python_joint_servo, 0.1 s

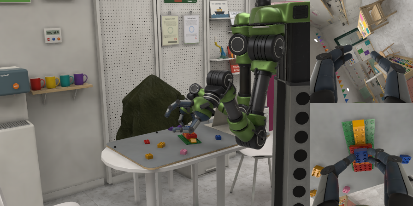R joints 41 -8 121 30 -88 131, 380 -410 823, -4 -1 -100, -97 -24 4, 26, tips 0 -22 144, 12 21 146, -12 21 146. L joints 46 12 135 0 -107 -45, 490 550 1113, 91 28 -29, -39 38 -84, 43, tips 0 30 145, 12 -29 146, -12 -29 146. Torso joints 589. Base. Camera 512 1730 1422, 3 -98 -20, -100 -2 -4
right.servo_j([0.711, -0.144, 2.103, 0.527, -1.544, 2.284])
right.gripper.move(0.026)
right.move_thumb(0.000, -0.022, 0.144)
right.move_index(0.012, 0.021, 0.146)
right.move_middle(-0.012, 0.021, 0.146)
left.servo_j([0.801, 0.208, 2.356, 0.004, -1.861, -0.791])
left.gripper.move(0.043)
left.move_thumb(0.000, 0.030, 0.145)
left.move_index(0.012, -0.029, 0.146)
left.move_middle(-0.012, -0.029, 0.146)
torso.move(0.589)
base.move(0.000, 0.000, 0.000)

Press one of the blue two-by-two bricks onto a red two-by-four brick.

right.servo_j([0.707, -0.149, 2.086, 0.520, -1.525, 2.272])
right.gripper.move(0.011)
right.move_thumb(0.000, -0.006, 0.139)
right.move_index(0.012, 0.008, 0.142)
right.move_middle(-0.012, 0.009, 0.142)
left.move_thumb(0.000, 0.030, 0.146)
left.move_index(0.012, -0.030, 0.146)
left.move_middle(-0.012, -0.030, 0.146)
